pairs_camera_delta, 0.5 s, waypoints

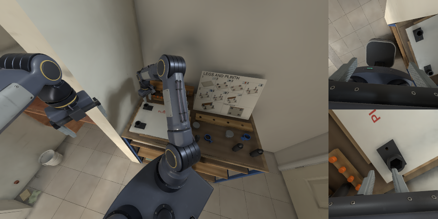R -130 -77 865, 0 62 79, -66 59 -46, 36. L -284 52 415, 0 61 79, 69 -57 45, 110. Base. Head -46 52. Camera 726, 0 -61 -79

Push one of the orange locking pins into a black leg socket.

R: position x=+41 y=-93 z=+28 rotation rx=+0.5 ry=-4.9 rz=-5.7 grip=-6 | L: position x=+0 y=+0 z=+0 | base forward=+0 left=+0 turn_left=+0.0 | head pan=+0.1 tilt=+0.0
